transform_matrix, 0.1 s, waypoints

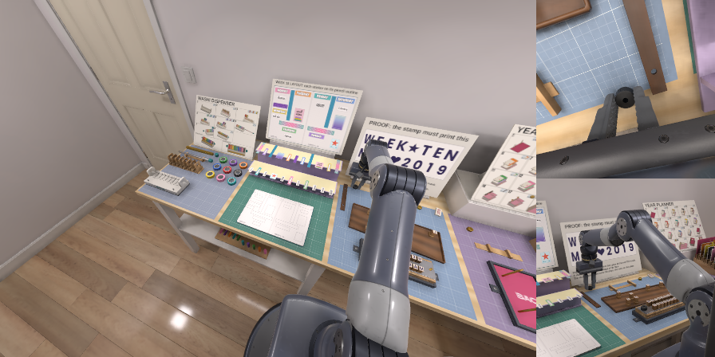R 718 -23 23, 0 0 -100, 9 100 0, 23. Base. Camera 18 181 686, 65 24 -72, 35 -94 0
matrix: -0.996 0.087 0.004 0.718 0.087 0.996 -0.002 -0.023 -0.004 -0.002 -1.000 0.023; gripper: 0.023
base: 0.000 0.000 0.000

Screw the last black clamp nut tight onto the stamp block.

matrix: -0.996 0.092 0.006 0.715 0.092 0.996 0.002 -0.025 -0.006 0.002 -1.000 0.057; gripper: 0.000
